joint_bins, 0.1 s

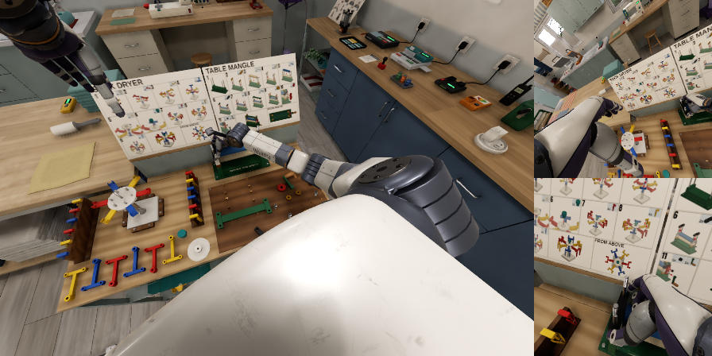R joints 31 27 -33 73 31 -43 54, 688 -200 154, 19 49 -85, 93 -36 0, 48, tips 15 5 124, 15 90 125, 7 45 63, -10 42 56, -22 42 51. L joints 105 18 -78 94 69 -96 73, 563 -5 568, 0 0 -100, -100 0 0, 96, tips 15 12 123, 21 -106 124, 4 -106 125, -13 -107 122, -28 -104 102. Torso joints 910. Base. Head -39 57. Camera 104 -44 782, 42 -34 -84, -63 -78 0

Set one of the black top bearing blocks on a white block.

128 128 128 128 128 128 128 121 128 121 128 128 135 128 128 128 128 128 128 128 128 128 128 128 128 128 128 128 128 128 255 128 128 128 128 128 128 128 128 128 128 128 128 128 128 128 128 128 128 128 128 128
